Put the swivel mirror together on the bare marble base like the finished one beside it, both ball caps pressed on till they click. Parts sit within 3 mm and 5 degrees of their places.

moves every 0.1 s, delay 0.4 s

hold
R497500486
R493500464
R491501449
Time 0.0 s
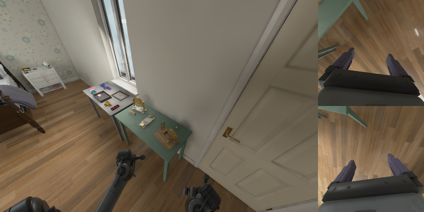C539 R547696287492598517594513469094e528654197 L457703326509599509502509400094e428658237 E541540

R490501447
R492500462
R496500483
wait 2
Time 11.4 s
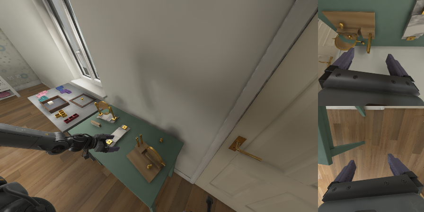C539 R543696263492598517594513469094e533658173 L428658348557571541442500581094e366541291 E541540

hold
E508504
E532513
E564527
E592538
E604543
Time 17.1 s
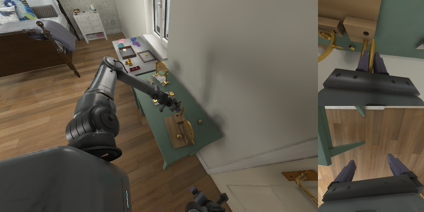C553 R553692237502598519562513422094e495654168 L542682378565575511481502598020e439579369 E574554

L495500533500476504500
L494501532500476504500
L495500532501475503500
L495500532502475502500
L495500532503476502500
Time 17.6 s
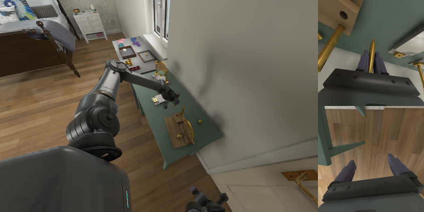C553 R553692237502598519562513422094e496654168 L538682398543584533436503577020e443583369 E574554

L494500532505476501500e524513497
L494499533506476500500
L495498532506476500500
L494499531507476500500
L494499531508477499500
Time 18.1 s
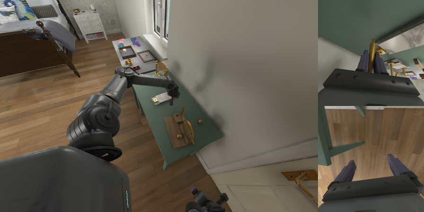C553 R553692237502598519562513422094e496654168 L535683415519584551408497539020e453591368 E574554

L495500531509478498500
L496507526509481498500
L497512519507486499500
L498509510504493500500
L499503504
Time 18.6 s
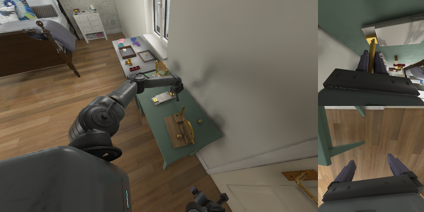C553 R553691237503598519562513422094e496654167 L532682433493576564400497494020e468599364 E574554

hold
hold
hold
hold
hold
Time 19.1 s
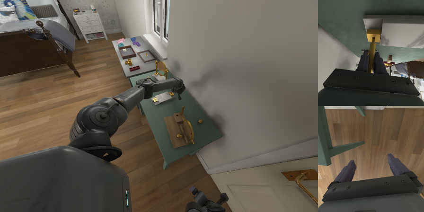C553 R553691237502598519562513422094e496654167 L531686440483571568403499476020e479604359 E574554

hold
hold
L501501499507500502500
L502502497513499505500
L503502494509500504500
L503501495502500501500
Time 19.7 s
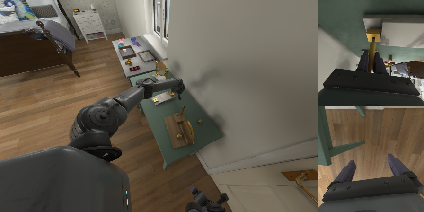C553 R553691237502598519562513422094e496654167 L531686440483571568403499476020e479604359 E574554

L499501502496500498500
L498502504492500496500
L498504504492500496500
L499505503494500497500
hold
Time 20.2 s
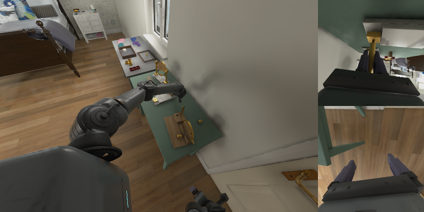C553 R553691237502598519562513422094e496654167 L532687438480562576403498476020e480606357 E574554

hold
hold
hold
L500502501
L500504501
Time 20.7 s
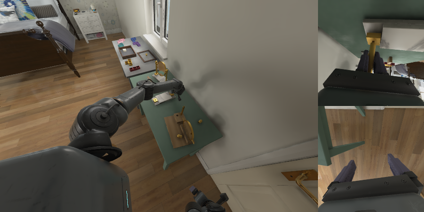C553 R553691237502598519562513422094e496654167 L531689440483571569403500476020e480606358 E574554

L500503500
L500502500500500500525
hold
L500501500
hold
hold
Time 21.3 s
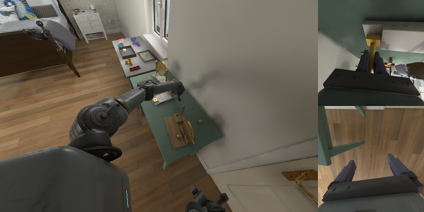C553 R553691237502598519562513422094e496654167 L531690440483571569403500476020e481606357 E574554

hold
hold
hold
hold
hold
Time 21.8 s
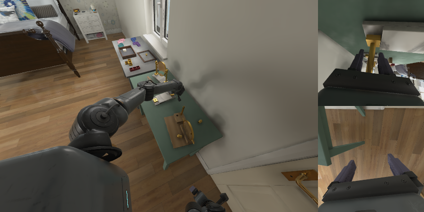C553 R553691237502598519562513422094e496654167 L531690440483571569403500476045e481606357 E574554

hold
L503487487e491493506
L507475474499501500500e482487512
L507477472495508502500e479488512
L506486473490516505500
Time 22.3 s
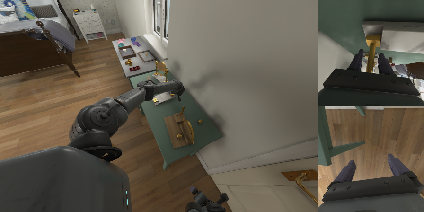C553 R553691237502598519562513422094e496654167 L531690440483571569403500476045e481606357 E574554

L504494476487520506500
L503499479487521506500
L503501481487522505500
L504501481488523504500
L503501482489524503500
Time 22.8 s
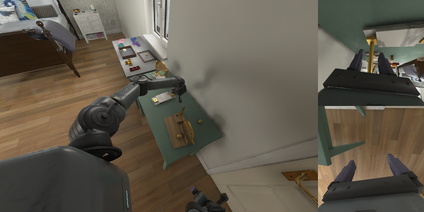C553 R553692237502598519562513422094e496654168 L534682427491577564400494493045e472601362 E574554

L503502482490524502500
L503501482491524501500
L504501481491525501500
L504500481492525500500
L503500481493525498500
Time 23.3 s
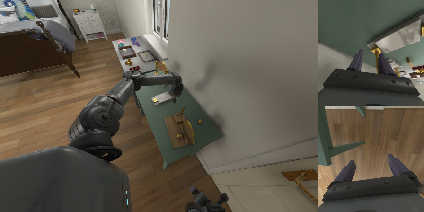C553 R553692237502598519562513422094e495654168 L536682417508589545408489537045e463596366 E574554

L503500481494525497500
L503500481495525497500
L503500482495525496500
L503500482495525494500
L503499482497524493500
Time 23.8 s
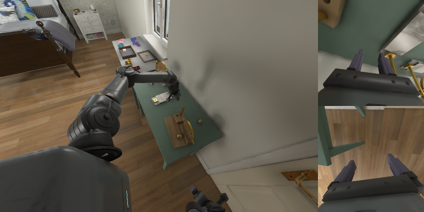C553 R553692237502598519562513422094e495654168 L537683406525594524436498577045e455591368 E574554

L502499481498524493500
L503499481498524492500
L503499481498524491500
L502498481499524490500
L502498482499523489500
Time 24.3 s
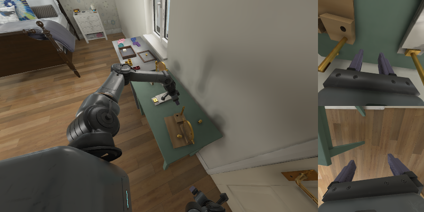C553 R553692237502598519562513422094e496654168 L539682395540592501479508597045e449588369 E574554

L502499481500523487500
L502498481500522486500
L502498481501521486500
L502498483501519486500
L501499489500512491500
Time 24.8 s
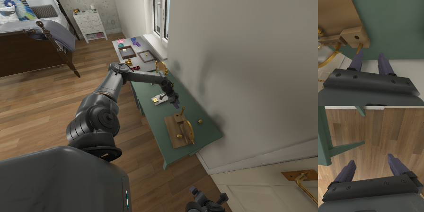C553 R553692237502598519562513422094e496654168 L541682385552582477526510596045e446586369 E574554

hold
hold
hold
L509510495e509506499
L517520489
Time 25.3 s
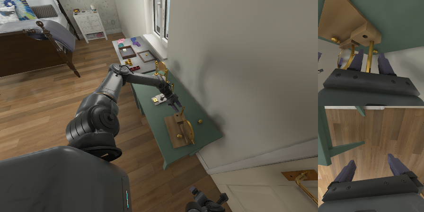C553 R553692237502598519562513422094e496654168 L541681377559570460556500583045e446588368 E574554

L518520488
L513517490
L511515493
L510512494
R500500500 L506507496
hold
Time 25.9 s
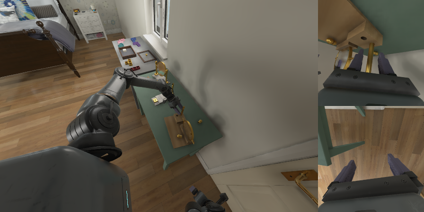C553 R553692237503598519562513422094e495654168 L547687373559570460556500583045e451593367 E574554

L500500501
L500499501500500500460
L500499500500500500460
L500500500500500500460
hold
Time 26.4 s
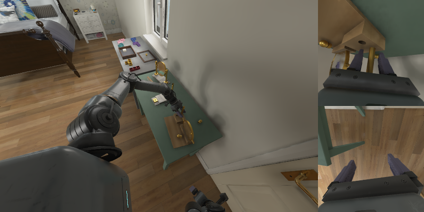C553 R553692237503598519562513422094e495654168 L551693370559570460556500583045e455598366 E574554

L500500500500500500468
hold
hold
hold
hold
